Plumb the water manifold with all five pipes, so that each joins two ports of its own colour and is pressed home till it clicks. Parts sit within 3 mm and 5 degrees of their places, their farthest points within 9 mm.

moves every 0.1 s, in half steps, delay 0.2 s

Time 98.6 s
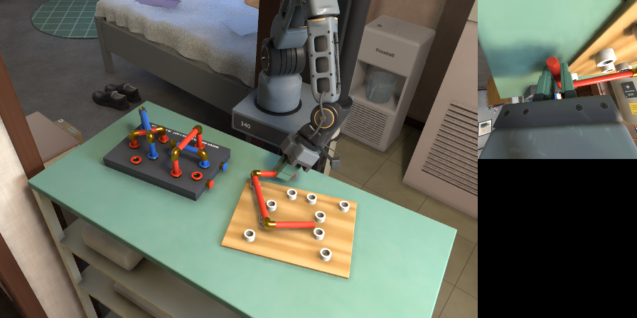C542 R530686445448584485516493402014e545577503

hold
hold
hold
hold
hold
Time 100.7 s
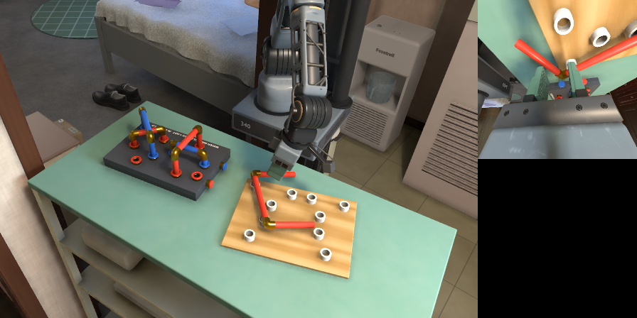C542 R526676438473596509460498408036e539577501

R485498480501536483500
R484496479501534483500
R484496479501534483500
R484496479501534483500
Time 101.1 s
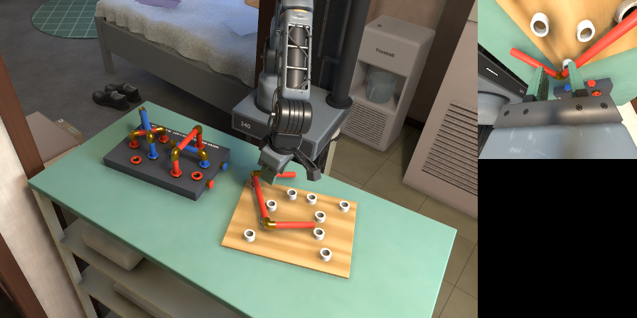C542 R523675433489598515438505422036e535579497

R484496479501536483500
R482496478501536483500
R484496476501536483500
R485496477501534483500
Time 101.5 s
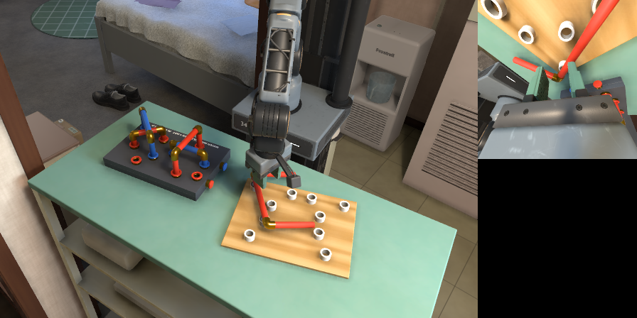C542 R519674429505599516421514440036e531582493

R484496479500534482500
R482496478500536482500
R484494476501536483500
R485494477501534483500
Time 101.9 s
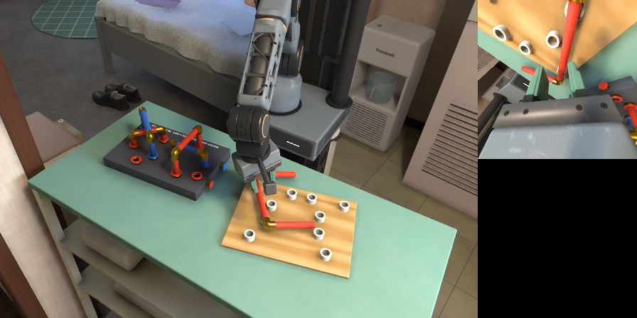C542 R515674424524596512410526464036e525585489

R487498481501528486500
R490504487500520490500
R495506493499510494500
R498502496500504497500
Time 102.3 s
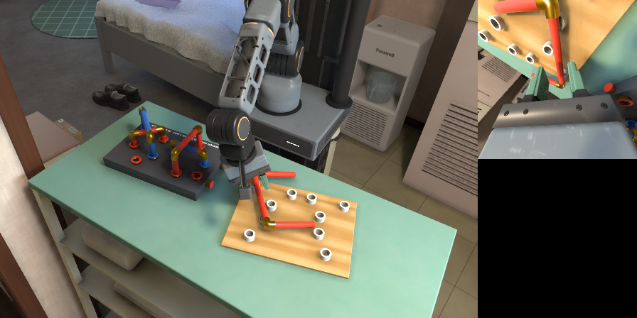C542 R513673420535593507408536483036e521588487

R500500500
R500500500
hold
R501504506500500500490
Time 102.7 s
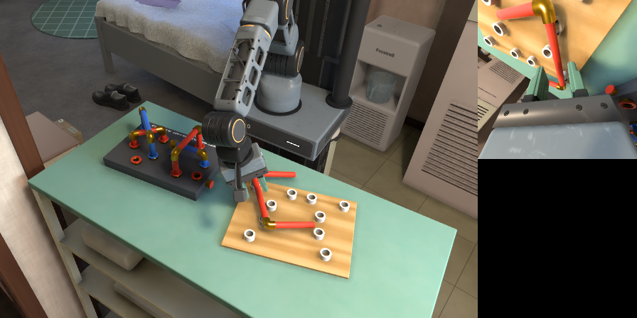C542 R513674420537593507408537485036e520588487

R503514515
R505520522499500502500
R507526526
R508526522
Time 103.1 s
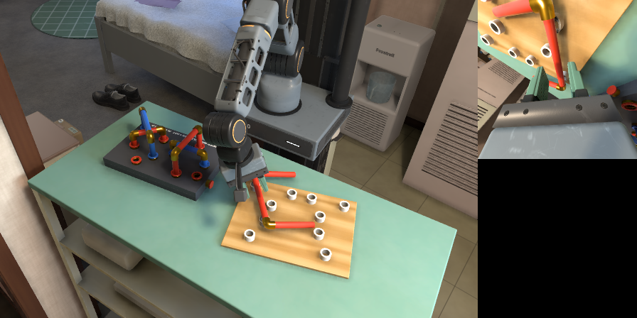C542 R513675421537593507408537485036e520588487

R507524514
R508520506
R507520504
R506518502
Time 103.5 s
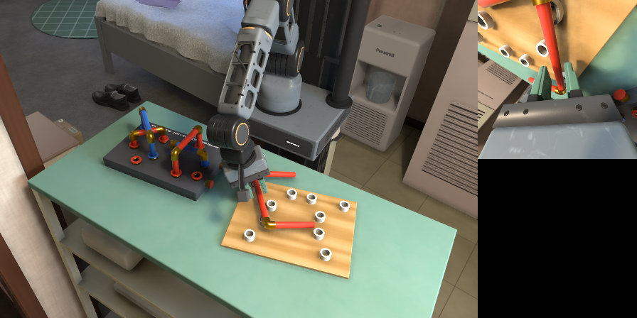C542 R515680425536593506408536485026e521587488

R506516502
R506512502
hold
hold
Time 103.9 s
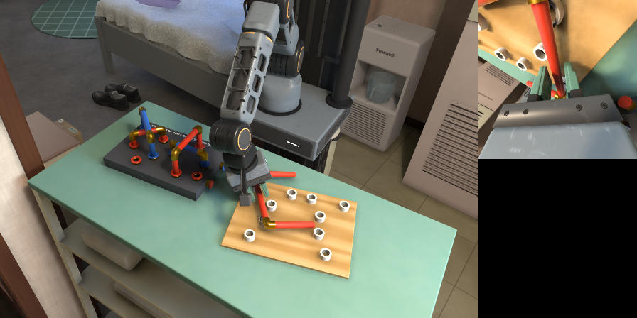C542 R516684426536593506408536485026e521588487

R498500499500502500474
hold
hold
hold
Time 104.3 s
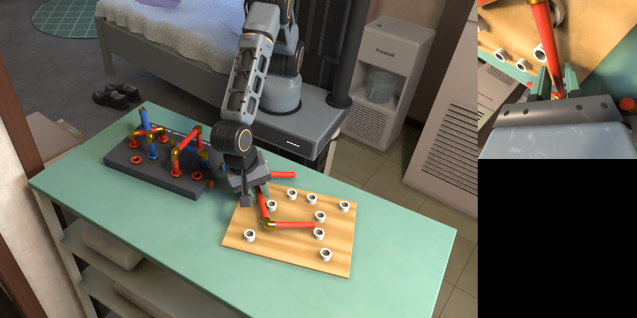C542 R516685426536593506408537485026e521588487

hold
hold
hold
hold
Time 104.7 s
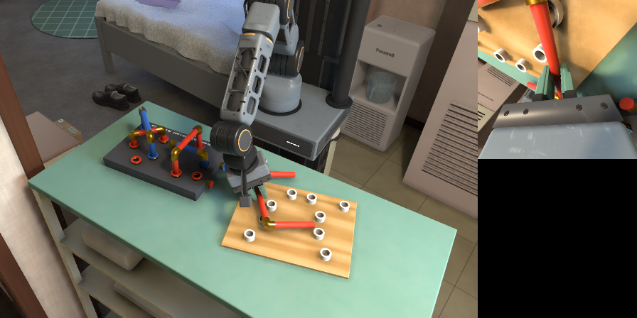C542 R516685426536593506408536485014e521588487

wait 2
R500486500
R500470500
R501452498
R502442501
R500450500
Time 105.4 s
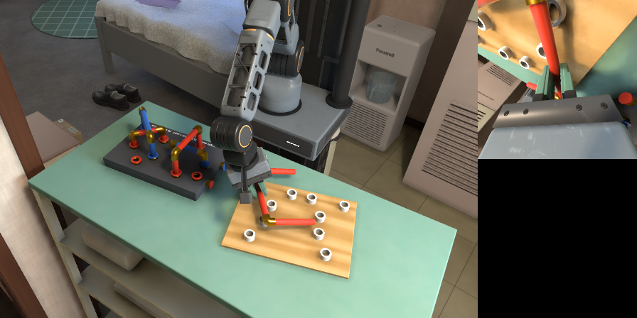C542 R516679426536593506408536485014e522586489

R499466502500498500500
R494472501496498505500
R490464500490498510500
R485448503482496516500
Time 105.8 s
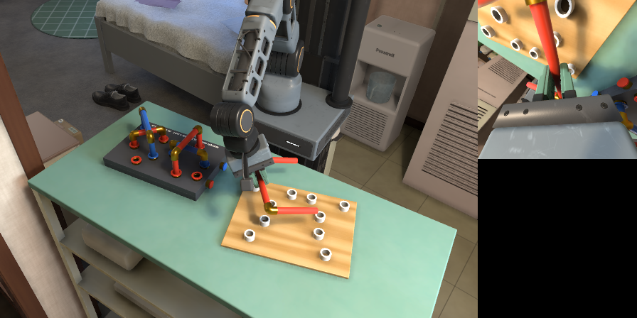C542 R516672426535593506408536485014e523584492

R479436503477496522500
R476432504477496525500
R473436504477496525500
R472442503477494525500
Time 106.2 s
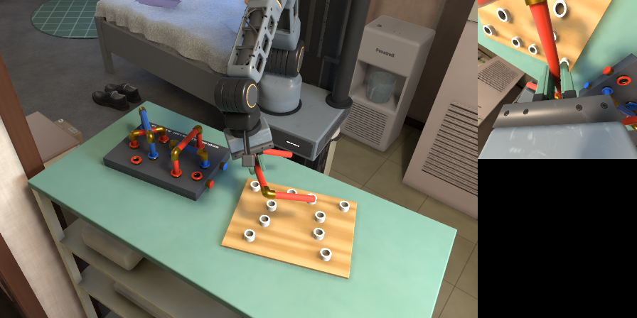C542 R512659426521598492404518478014e527577504

R471444504476494526500
R472448505477494528500
R471452504479494529500
R469456506480494527500
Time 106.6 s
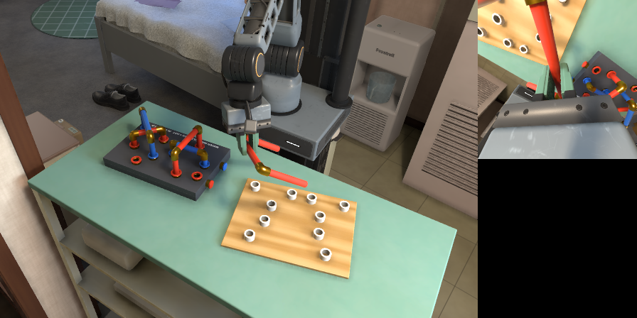C542 R507649427505597478404499473014e530573512

R468460507480494527500
R465466508481492529500
R464470509481492529500
R464472509481492529500
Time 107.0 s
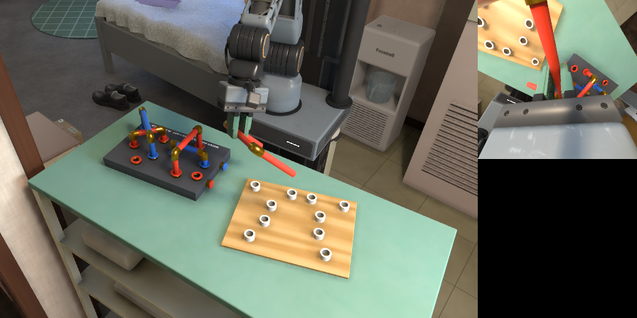C542 R500640428487592464408475471014e533570522

R463474511483492530500
R461478509484490531500
R458480510486490530500
R459480512486488530500
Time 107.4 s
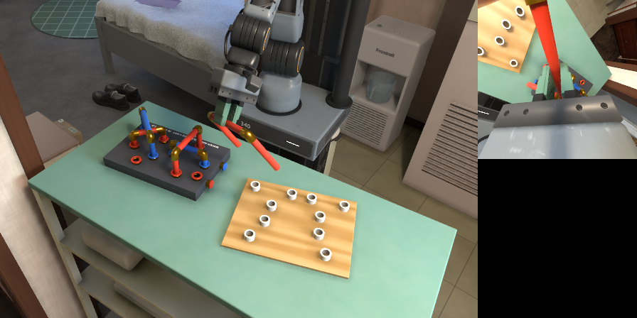C542 R491634430469581450419450469014e536569531

R459480512486488530500
R459482512486488530500
R459482512487486531500
R457480514487486531500
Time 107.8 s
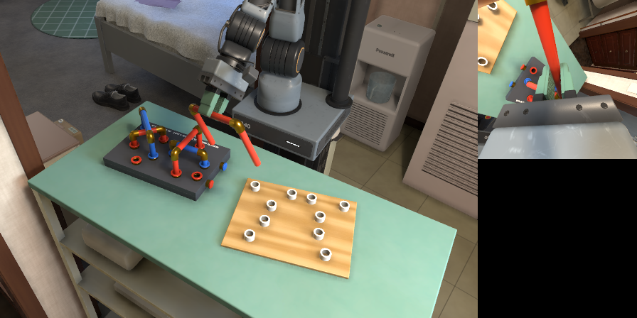C542 R484631433459569441433433468014e537569535

R454480514489486529500
R453482516491484529500
R452484515491484529500
R449492518493480528500
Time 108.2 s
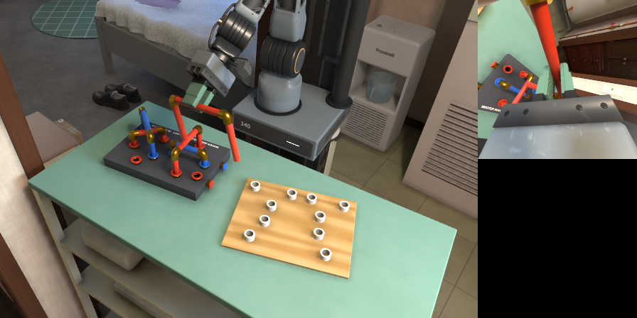C542 R474627436452553430455416468014e539569538

R448502519497478526500
R445526522505474519500
R442548522509472515500
R448574519511474506500
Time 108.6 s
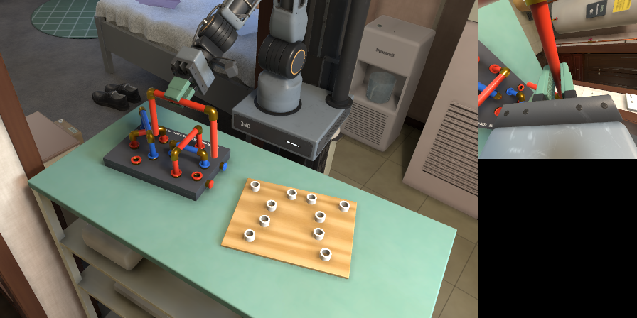C542 R465626439454543422475410466014e538569537

R458590517511478499500
R471582513509484495500
R482562509508488494500
R493534505
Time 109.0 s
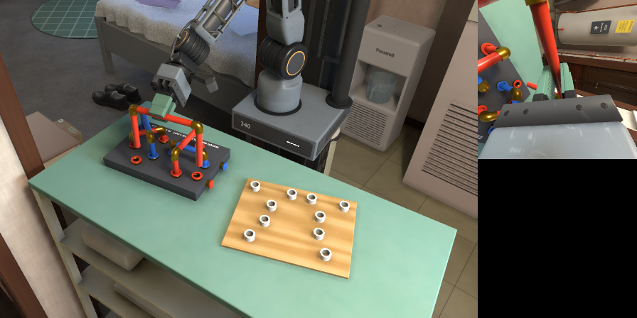C542 R455642443467548419484412455014e528570528

hold
hold
R500498500
hold
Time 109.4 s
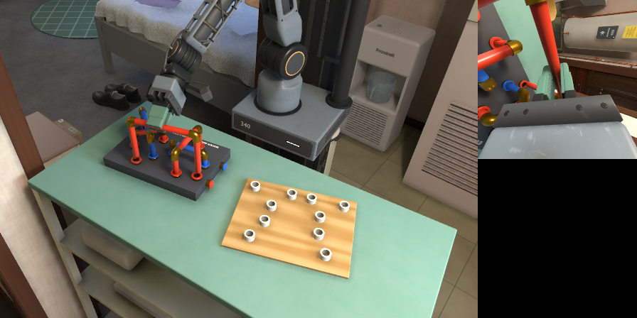C542 R453649444471550419484414452014e522571524

hold
R497504503
R496510505503500500500
R493514505
R495512503
R497508503
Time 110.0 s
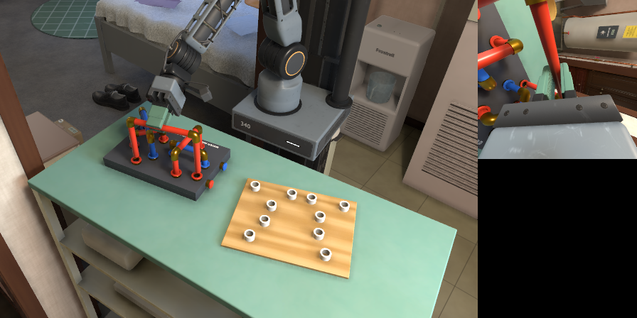C542 R453650445471551419484414451014e521572523

R499502502
hold
hold
R502508501
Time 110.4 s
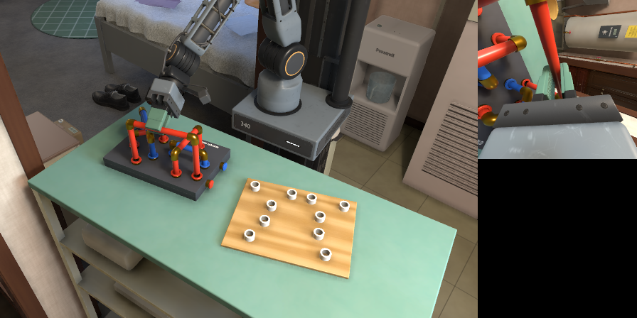C542 R452651445471551419484414451014e520572523

R500516503499500502500
R499522502
R500522500
R501520498
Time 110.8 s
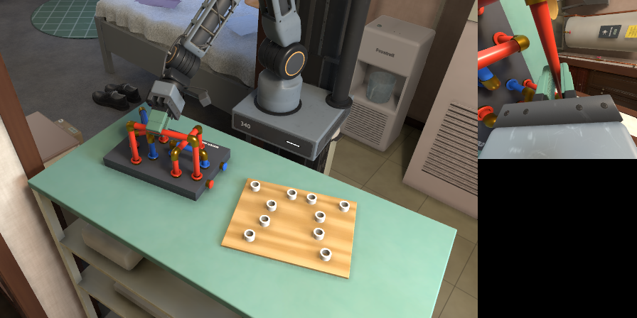C542 R452654445471551419484414452014e519572522

R500520500
hold
hold
R500500500
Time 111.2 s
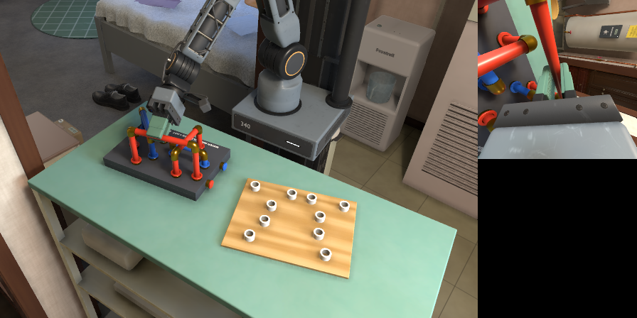C542 R452658445471551419484414452014e517573521

hold
R500500500500500500510
R500500500500500500508
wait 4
R500498503
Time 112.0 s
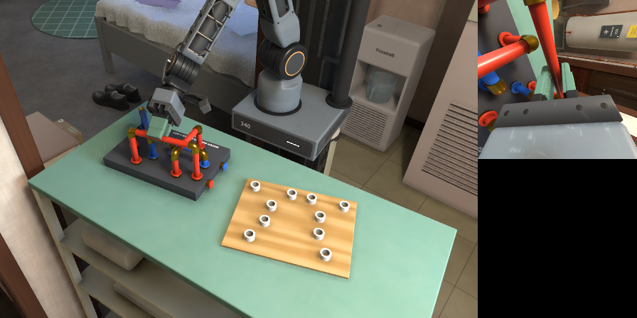C542 R452658445471551419484414452022e517573520

R502494510
R506488518
R509488520
R507486516502500501516
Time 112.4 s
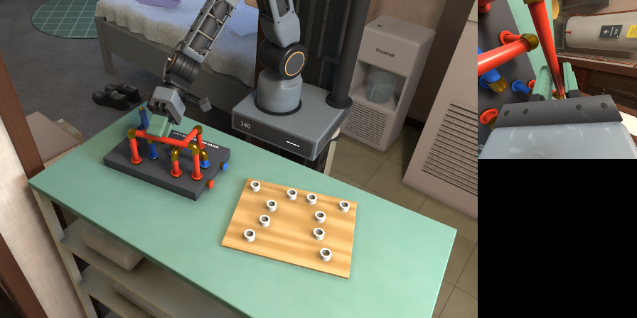C542 R453657447471551419484414452022e518573522

R505486509503504505500
R503482500508508512500
R505478494514512517500
R508474491522514521500
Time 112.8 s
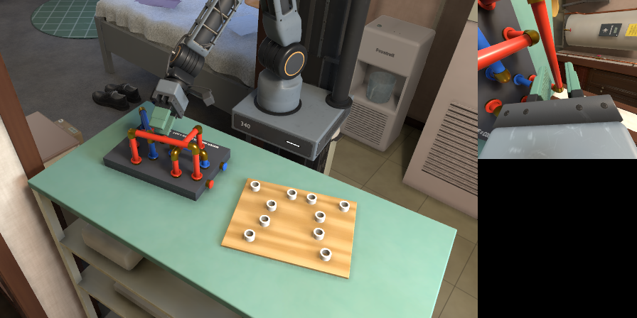C542 R454654449466552421486415450036e523571525

R510476490527516517500
R509480489530516514500
R505486491525516510500
R508494494520510504500
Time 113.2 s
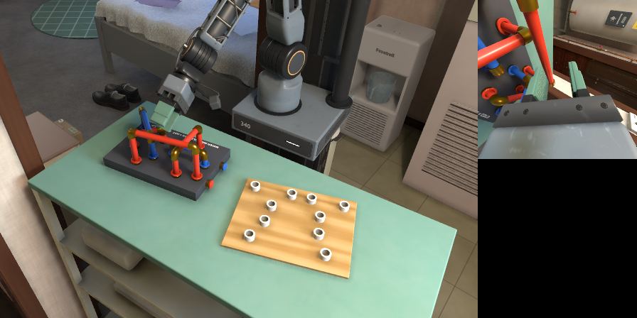C542 R456649447452560436490424436038e529570527

R512498495517506498500
R511498493520506498500
R511494493525508495500
R512496492532510490500
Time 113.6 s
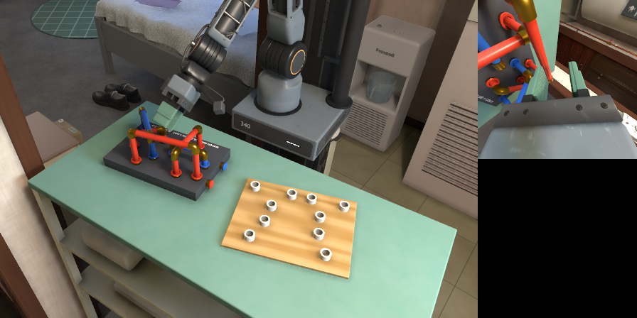C542 R457648446447566447487432428038e530570527

R515496491533510486500
R516496490531508481500
R516496493529506477500
R516498493528504476500
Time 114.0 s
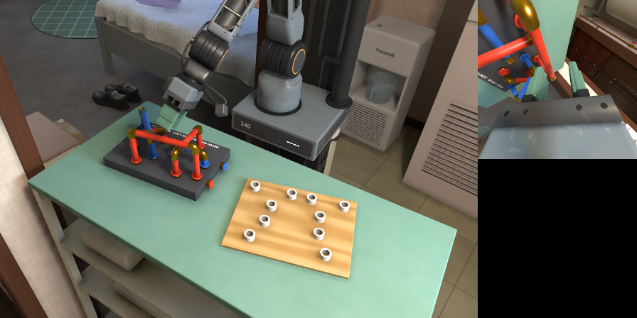C542 R460647444452582468476453415038e529571523

R516500493526502472500
R516502493524500471500
R516504493521498468500
R516506493518496468500
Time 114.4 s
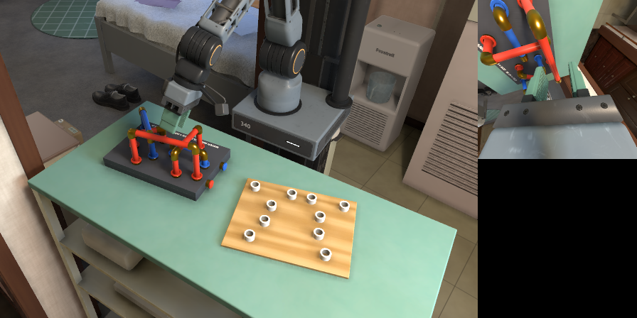C542 R464646443468594485467475409038e525572516

R516508493517496467500
R515510494516496469500
R511512496513496475500
R507510498508496481500
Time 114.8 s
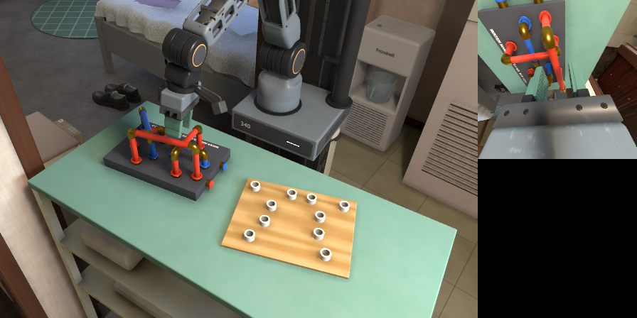C542 R468648441491600497466494406038e519576509

R504504498503498490500
hold
hold
R497502500
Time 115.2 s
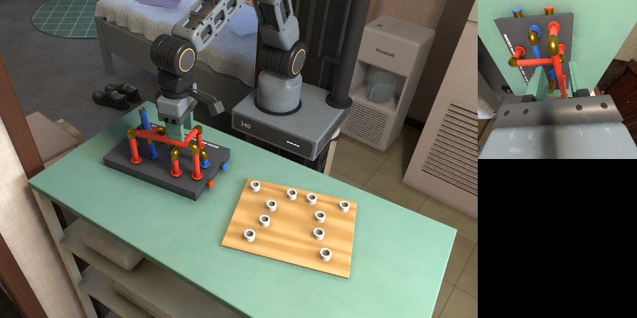C542 R469649441500600500468500405038e517577507

R486508504
R473514511
R453522519
R442530522502500501490
R452538517
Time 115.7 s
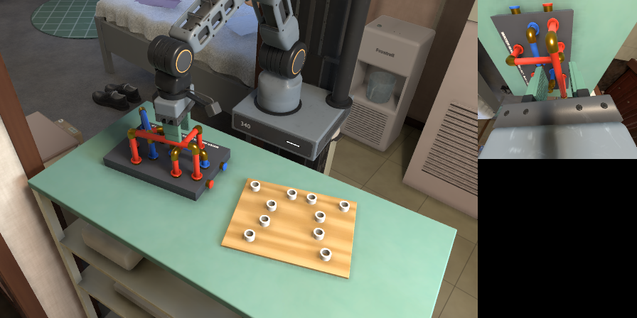C542 R466650442500600500468500405038e516578506

R471540510
R489532504
R499522502
R502510501
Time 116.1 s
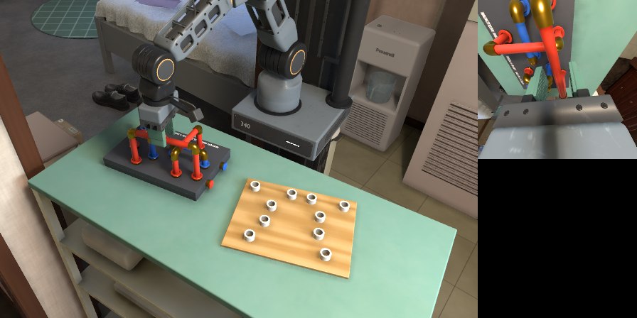C542 R457658445500600501468501405030e510581504

R500504500
hold
R500500500500500500472
hold
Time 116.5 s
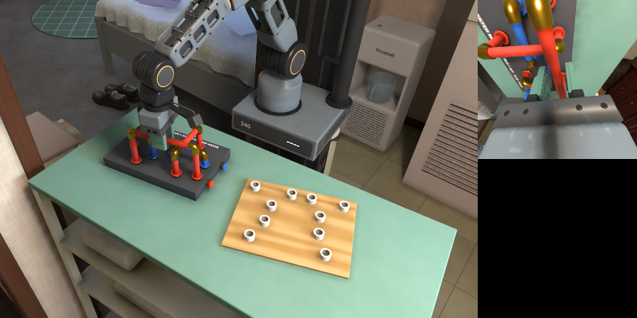C542 R456661446500600501468501405028e510581504

hold
hold
hold
hold
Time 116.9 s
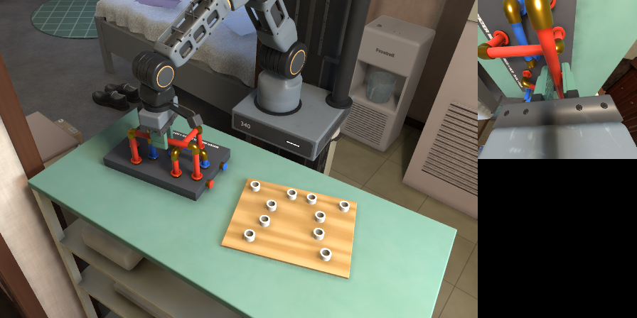C542 R457661446500600501468501405015e510581504

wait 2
R500512500
R500524500
R498538499
R498548499
R500550500
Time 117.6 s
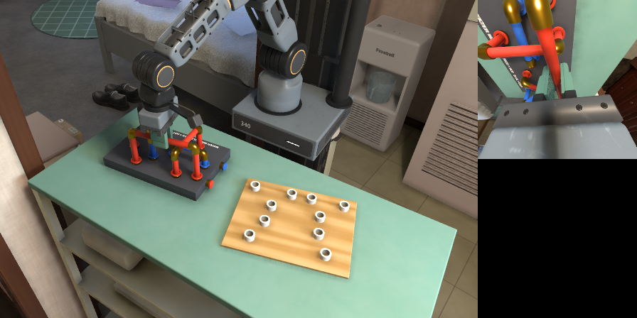C542 R457661446499600501468500405014e510581504

R500550500
R497504495501500498500
hold
R497504495500500500500
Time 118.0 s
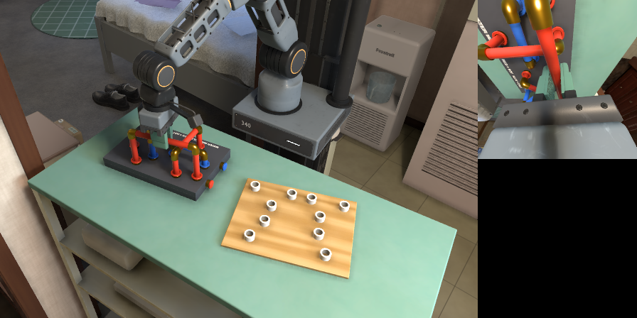C542 R457661446499600499468499405014e510581504

hold
hold
R498502499
R500502500
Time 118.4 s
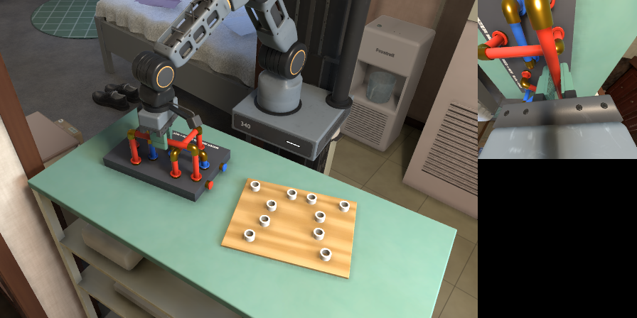C542 R456661445499600500467499406014e510581504

hold
hold
R500500500
R500498500
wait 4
R500496500
hold
hold
R500496500500498500516
hold
hold
hold
